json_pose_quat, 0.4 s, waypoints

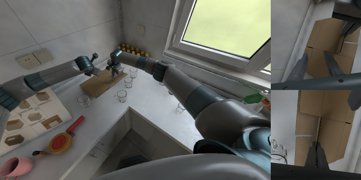R 820 14 109, 30 21 -93, 76 53 37, 3. L 778 147 204, 65 3 -76, -39 -84 -38, 52. Base. Head -14 50. Camera 132 -18 703, 62 -16 -77, -24 -97 0
{"right": {"position": [0.820, 0.014, 0.109], "rotation": [0.088, 0.453, 0.872, 0.167], "gripper": 0.003}, "left": {"position": [0.778, 0.147, 0.204], "rotation": [0.114, -0.900, 0.261, -0.331], "gripper": 0.052}, "base": [0.000, 0.000, 0.000], "head": [-0.243, 0.872]}

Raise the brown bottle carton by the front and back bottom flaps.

{"right": {"position": [0.818, 0.015, 0.182], "rotation": [0.081, 0.454, 0.874, 0.156], "gripper": 0.000}, "left": {"position": [0.707, 0.080, 0.220], "rotation": [0.279, -0.789, 0.423, -0.347]}, "base": [0.000, 0.000, -0.001]}
